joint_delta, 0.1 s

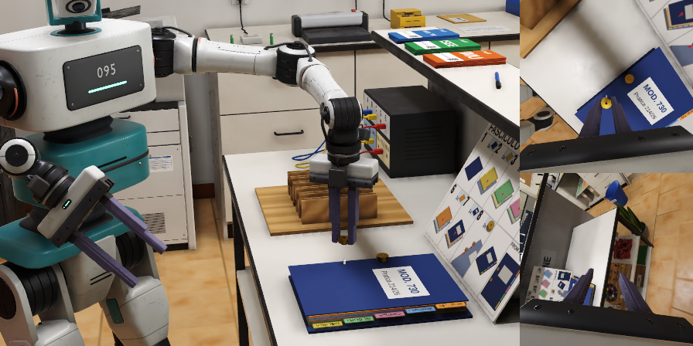R joints 48 83 -56 132 -125 44 109, 494 -259 213, 70 31 -65, -45 -51 -73, 60. L joints 82 38 -91 77 -94 83 144, 546 239 91, 0 0 -100, 97 25 0, 22. Torso joints 378. Base. Camera 1426 -1101 786, -60 73 -33, 78 62 -4

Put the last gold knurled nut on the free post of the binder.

L481496495491488479498478 B500500500
